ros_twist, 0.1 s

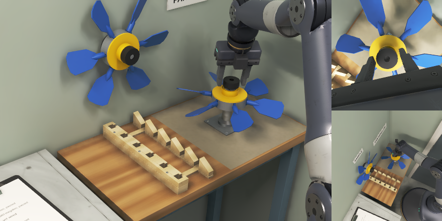R 526 -332 139, 18 -16 -97, -67 -75 0, 55. Base. Camera -160 814 831, 53 -67 -52, -76 -64 5

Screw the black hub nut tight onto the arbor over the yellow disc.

twist: {linear: {x: 0.007, y: 0.003, z: -0.001}, angular: {x: 0.18, y: 0.26, z: 1.83}}
gripper: {position: 0.055}
cmd_vel: {linear: {x: 0.000, y: 0.000}, angular: {z: 0.00}}
